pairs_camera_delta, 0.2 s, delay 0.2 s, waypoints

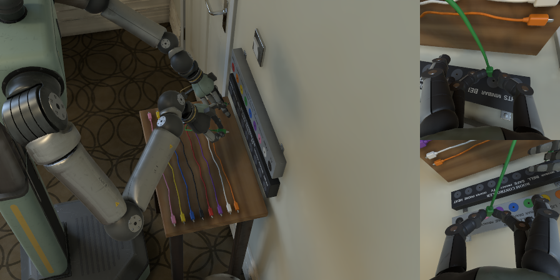R 31 -33 1602, 60 29 75, -10 -90 43, 8, tips 0 -15 144, 23 80 145, 0 10 146, -23 77 145. L 39 -137 1873, 58 55 60, -5 -71 70, 7, tips 0 13 144, 23 -77 146, 0 -12 145, -23 -77 146. Base. Camera 1551, 4 -58 -82

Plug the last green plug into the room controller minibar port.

R: position x=+0 y=+0 z=+0 rotation rx=-0.2 ry=+0.6 rz=+0.5 grip=-8 thumb thumb_x=+0 thumb_y=+16 thumb_z=-7 index index_x=+0 index_y=+0 index_z=+0 middle middle_x=+0 middle_y=-21 middle_z=-10 ring ring_x=+0 ring_y=+0 ring_z=+0 | L: position x=+19 y=-9 z=+1 grip=-7 thumb thumb_x=+0 thumb_y=-15 thumb_z=-6 middle middle_x=+0 middle_y=+21 middle_z=-10 ring ring_x=+0 ring_y=+0 ring_z=+0 | base forward=+0 left=+0 turn_left=+0.0
